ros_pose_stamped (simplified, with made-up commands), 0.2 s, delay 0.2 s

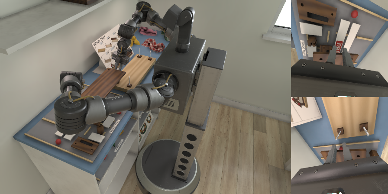R 497 -114 166, 24 10 -96, -97 2 -24, 20. L 490 364 166, 24 -10 -96, 97 5 24, 20. Base. Camera -105 886 948, 27 -69 -67, -92 -38 3
right_pose: {position: {x: 0.4970, y: -0.1136, z: 0.1664}, orientation: {x: -0.697, y: 0.704, z: -0.051, w: 0.122}}
right_gripper: {position: 0.0205}
left_pose: {position: {x: 0.4901, y: 0.3643, z: 0.1660}, orientation: {x: 0.689, y: 0.712, z: 0.050, w: 0.124}}
left_gripper: {position: 0.0203}
base: {forward: 0.0000, left: 0.0000, turn_left: 0.000}

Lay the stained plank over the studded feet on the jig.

right_pose: {position: {x: 0.4959, y: -0.1060, z: 0.1685}, orientation: {x: -0.697, y: 0.703, z: -0.042, w: 0.131}}
left_pose: {position: {x: 0.4903, y: 0.3570, z: 0.1680}, orientation: {x: 0.690, y: 0.710, z: 0.043, w: 0.133}}
left_gripper: {position: 0.0204}
base: {forward: 0.0000, left: 0.0000, turn_left: -0.009}
